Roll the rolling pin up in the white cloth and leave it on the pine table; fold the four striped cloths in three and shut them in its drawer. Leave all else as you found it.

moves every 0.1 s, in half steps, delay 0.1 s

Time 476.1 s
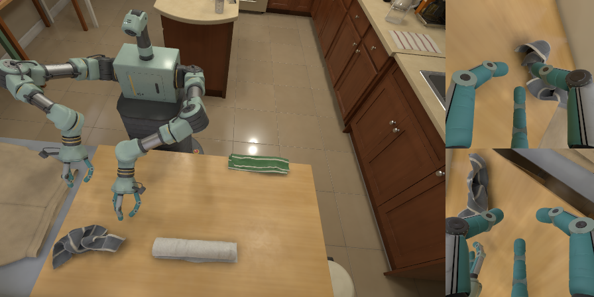C555 R374716358496581442506559581049t500467647i529516646m472516647e320652432 L423727330495567426495426433035t500526646i522487647m478487647e487665403

hold
hold
hold
R497496508t500503499i497499499m503498499 L494498501499496506500t500499500i497502499m503502499
R492494515t500509497i489494496m511494496 L484498500501490512500t500494498i491505496m509505496
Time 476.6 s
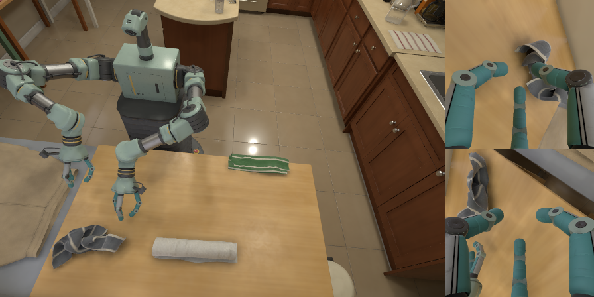C555 R374716359496581442506559581049t500468647i528516646m472516647e320652432 L423727330495567426495426433035t500526646i522487647m478487647e487666403

R485490524t500503499i496498499m504498499 L470500501502480522500t500498500i496502499m504502499
R478488534t500509497i489494496m511494496 L458500501505472529500t500493498i492505497m509505497
R473486539t500497502i504502502m496502502 L448502500504468535500t500502501i504498502m496498502e449522492
R471486541 L446502500506466535500t500502501e445528492
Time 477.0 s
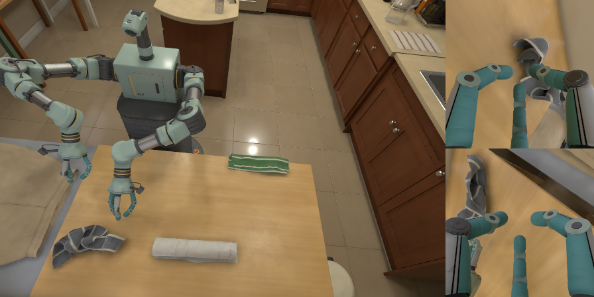C555 R372715362495581442506559581031t500475644i520512644m480511644e318651434 L419727329495567426510427432021t500521645i515491644m485491644e484668402

R473486541m493504503 L444500500504466537500e444528494
R473486541 L446500500506466537500
R473486541 L446502500506466537500
R473486541 L448502500506466537500
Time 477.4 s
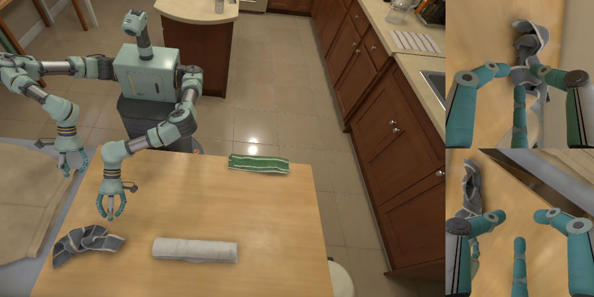C555 R366713369496581441506559581043t500471647i526515646m474515647e311651441 L409728329495569428540435435031t500524646i520488646m480488646e474672401

R473486541 L448502500504464537500
R475488541 L448502500504464537500
R475486541 L446500500504464537500
R473486541 L448502500506466535500
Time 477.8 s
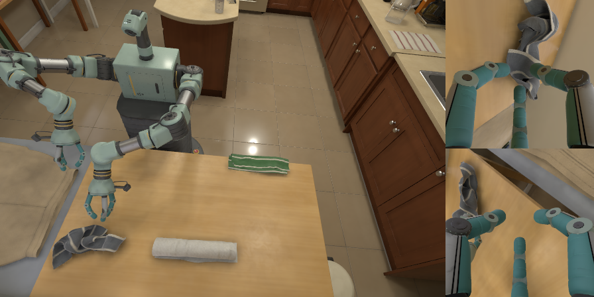C555 R362712374496581441506559581043t500471647i526515646m474515647e307650445 L401729328495570428560445443031t500524646i520488646m480488646e468675401

R478488536500500500500 L456500501505472531500
R483490528 L466502500503478525500
R492492519e490498515 L480498502500486516500
Re497496506 L492498501
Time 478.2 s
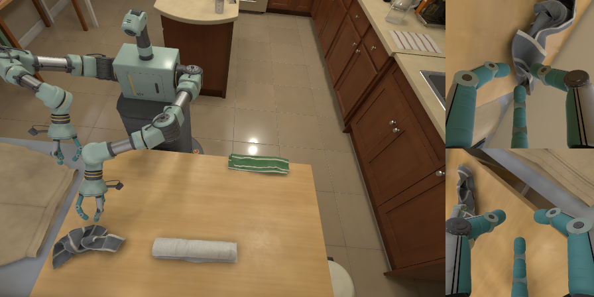C555 R359710379496581441506559581043t500471647i526515646m474515647e303651451 L394730328495571430576457452031t500524646i520488646m480488646e460679401

R501496506
hold
hold
hold
L500500500
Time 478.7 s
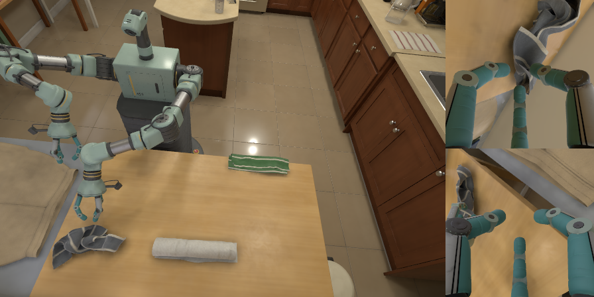C555 R358710380496581441506559581043t500471647i526515646m474515647e303650452 L393730328495570429579459454031t500524646i520488646m480488646e459680402

L501504494
L501510488
L502514484
L502516482
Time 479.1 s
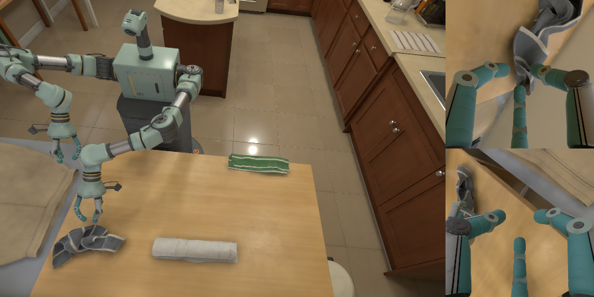C555 R358710380496581441506559581043t500471647i526515646m474515647e303650452 L393731326495571429578459453031t500524646i520488646m480488646e458682402

L500518482
L500520480
L500520480
L500518480
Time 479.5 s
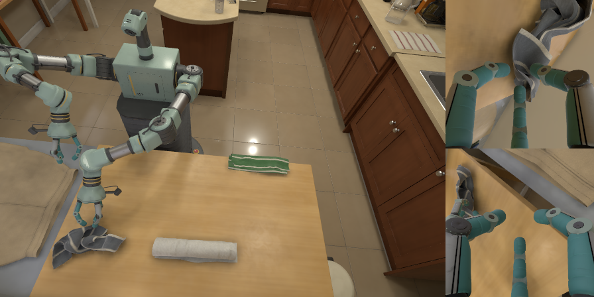C555 R358710380496581441506559581043t500471647i526515646m474515647e303650452 L392734323495571429579459453031t500524646i520488646m480488646e456684402

L502518482
L502516484
L501510488
L501506494
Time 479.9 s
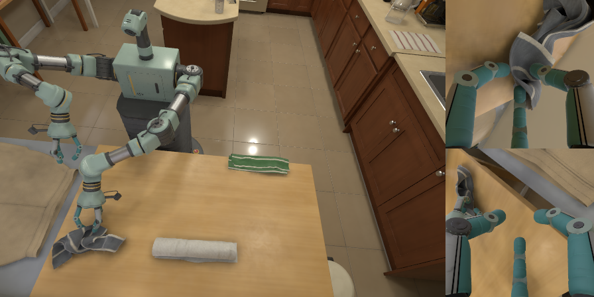C555 R358710380496581441506559581043t500471647i526515646m474515647e303650452 L392738320495571429579459454031t500524646i520488646m480488646e453688403

hold
hold
hold
L504496502
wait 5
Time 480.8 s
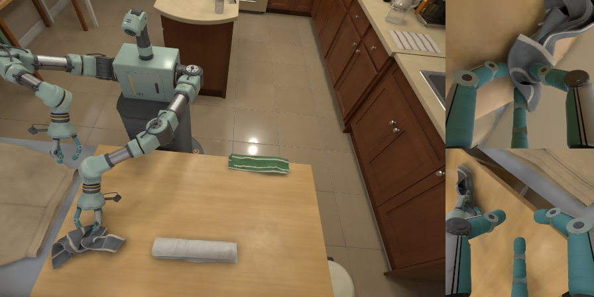C555 R358710380496581441506559581043t500471647i526515646m474515647e303650452 L392738319495570429578459454031t500524646i520488646m480488646e452689403

L504496502t500498499i498501499m503502499
Lt500492497i489506495m511506495
Lt500497499i496502499m503502499
Lt500491497i489506495m511506495
Lt500501501i501499501m499500501
L504496504t500495498i493504497m508504497
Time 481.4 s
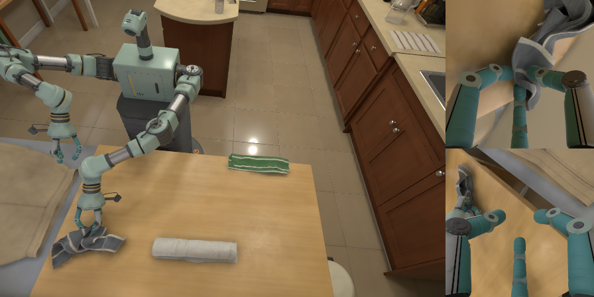C555 R358710380496581441506559581043t500471647i526515646m474515647e303650452 L392738319495570429578459454017t500518644i514492644m486492644e452689403

Lt500504502i505497503m495497503
L504496502t500496499i496502499m504502499
L504496502t500503503i505497504m494497504
Lt500498499i497502499m503502499
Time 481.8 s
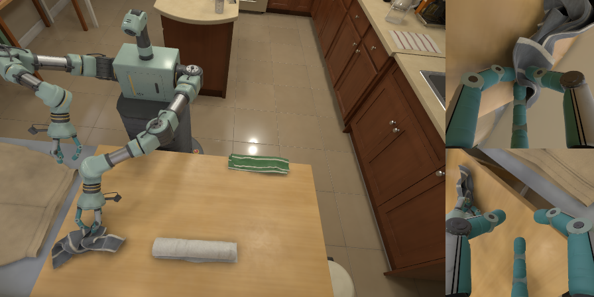C555 R358710380496581441506559581043t500471647i526515646m474515647e303650452 L392738319495570429579459454012t500516644i512493644m489494644e452689403

Lt500503502i505498503m495497503
Lt500500501i501500500m499500500
Lt500494498i493504497m507504497
Lt500499500i498501500m502501500
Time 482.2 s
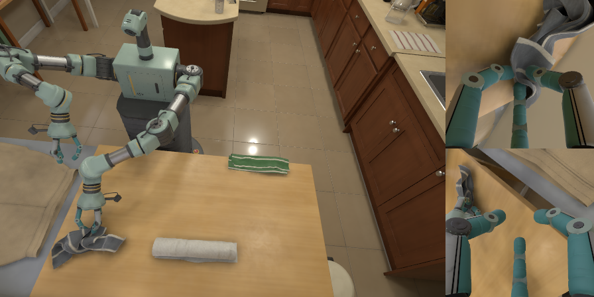C555 R358710380496581441506559581043t500471647i526515646m474515647e303650452 L392738319495570429579459454014t500516646i513493645m488493645e452689403

Lt500492496i490506495m510506495
Lt500501502i502498503m498499503
L504496502t500497499i496502498m504502498
Lt500489494i485508490m515508490
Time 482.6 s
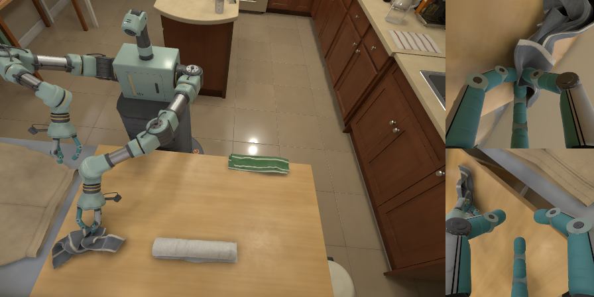C555 R358710380496581441506559581043t500471647i526515646m474515647e303650452 L392738319495570429579459454006t500513645i509495645m491495645e452689403

Lt500480488i475514481m525514481
Lt500480488i475514480m525514480
L504498502m526513480
hold
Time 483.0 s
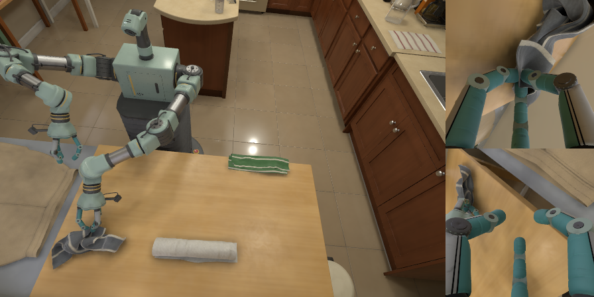C555 R358710380496581441506559581043t500471647i526515646m474515647e303650452 L393738319495570429578459454001t500509644i507497643m491497644e452689403

L504498502
hold
L504496502
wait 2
L504490504
L505482509500502498500
L507470513500504496500
L510460515501506494500
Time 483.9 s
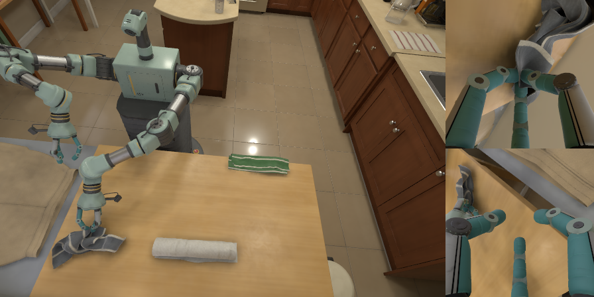C555 R358710380496581441506559581043t500471647i526515646m474515647e303650452 L393737319495571429578459453001t500509644i507497643m491497644e453687403

L512452517499508494500
L514446518499508492500
L516442518499508492500
L516438518499508492500
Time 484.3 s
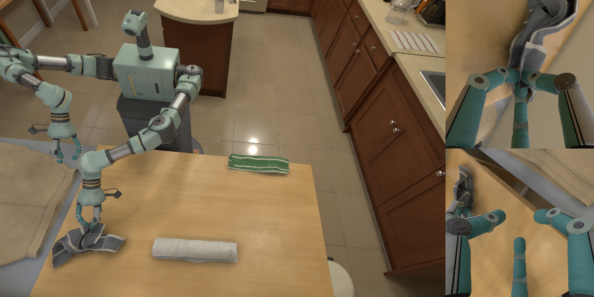C555 R358710380496581441506559581043t500471647i526515646m474515647e303650452 L394731321495571429575456451001t500509644i507497643m491497644e456683402

L516438518499508492500
L518434518499510490500
L520430518499512488500
L522426519500516486500
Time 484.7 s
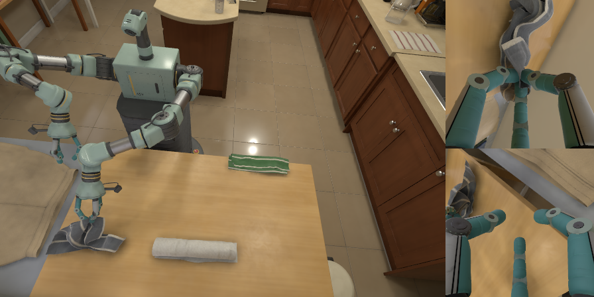C555 R358710380496581441506559581043t500471647i526515646m474515647e303650452 L396721324495570429570452447001t500509644i507497643m491497644e461674402

L526422517500516484500
L528418517498518482500
L530416517498518482500
L532412518498518482500
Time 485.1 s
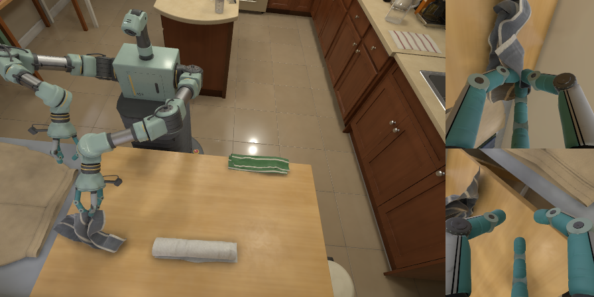C555 R358710380496581441506559581043t500471647i526515646m474515647e303650452 L400709326495571429560446442001t500509644i508497643m491497644e465665403

L532410518500518482500
L532408518500518482500
L534408518498518482500
L532410520498518482500
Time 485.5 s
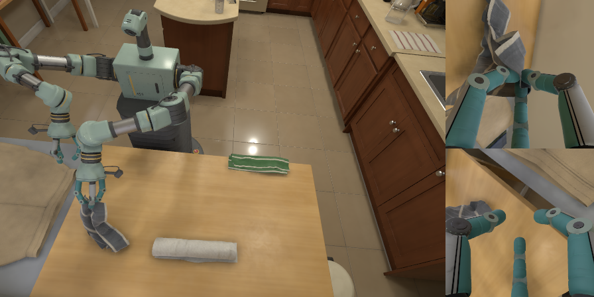C555 R358710380496581441506559581043t500471647i526515646m474515647e302650452 L405696328495571430549440436001t500509644i508497643m491498644e469656406

L534412520498518482500i475513481
L532414520498518482500
L532414520496518481500
L532414520496518481500
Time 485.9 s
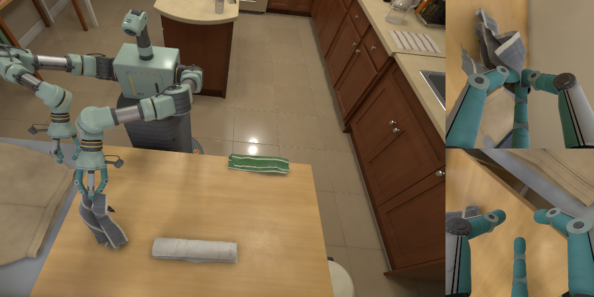C555 R358710380496581441506559581043t500471647i526515646m474515647e302650452 L409682331495570429536435433001t500509644i508497643m492498644e473647410

L532414520496518481500
L532416522496518481500
L532416522496518481500
L534416522494518481500
